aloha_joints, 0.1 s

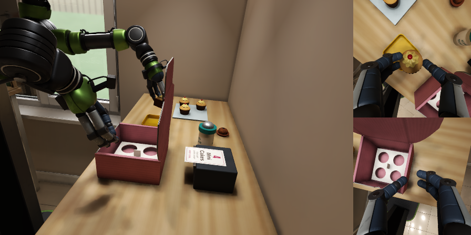R joints -9 -12 111 47 -86 67, 442 -60 163, 42 22 -88, 41 -91 -3, 20, tips 0 -19 145, 12 18 147, -12 18 147. L joints 16 -14 112 29 -65 110, 459 298 139, 21 21 -96, 72 -69 0, 42, tips 0 30 145, 12 -28 146, -12 -31 147. Torso joints 835. Base. Camera 672 -443 418, -17 89 -42, 97 22 8
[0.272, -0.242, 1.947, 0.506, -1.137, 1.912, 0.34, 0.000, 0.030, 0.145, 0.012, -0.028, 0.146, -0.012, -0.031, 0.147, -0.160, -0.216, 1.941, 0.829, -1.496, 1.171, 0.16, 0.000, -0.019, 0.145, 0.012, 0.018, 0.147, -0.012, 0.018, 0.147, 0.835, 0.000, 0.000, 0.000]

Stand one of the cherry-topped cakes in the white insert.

[0.029, -0.291, 2.003, 0.332, -1.031, 2.200, 0.22, 0.000, 0.028, 0.145, 0.012, -0.027, 0.146, -0.012, -0.026, 0.146, -0.159, -0.214, 1.939, 0.829, -1.496, 1.171, 0.15, 0.000, -0.019, 0.145, 0.012, 0.018, 0.147, -0.012, 0.017, 0.146, 0.835, 0.000, 0.000, 0.000]
